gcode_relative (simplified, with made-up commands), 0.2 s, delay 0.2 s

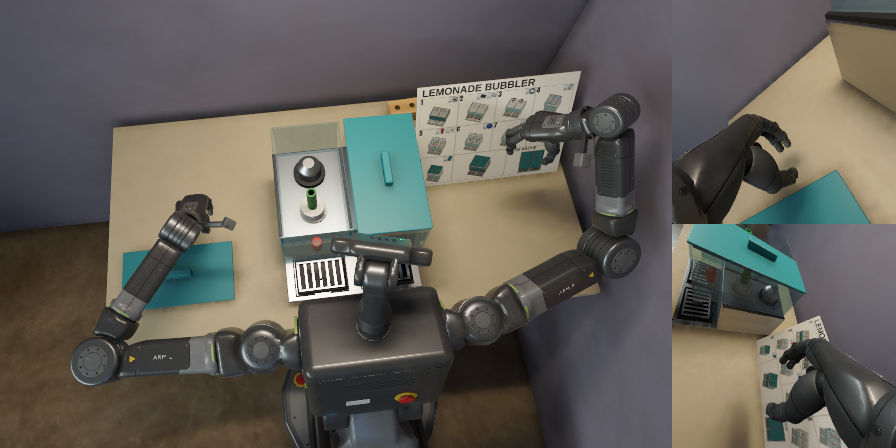R 441 -410 303, -4 -6 -100, 57 82 -7, 62, tips 15 8 125, 24 85 126, 7 85 125, -10 40 66, -22 39 59. L 450 365 95, -1 0 -100, -100 1 1, 32, tips 15 -23 125, 24 -70 125, 7 -70 125, -10 -40 66, -21 -39 60. Base. Camera -81 99 1343, 36 -5 -93, -12 -99 1

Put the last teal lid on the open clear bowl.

T1 G91 G1 X0.0 Y0.0 Z0.0 A0.0 B0.0 C0.0 S62.4
T2 G91 G1 X0.0 Y0.0 Z0.0 A0.0 B0.0 C0.0 S31.8
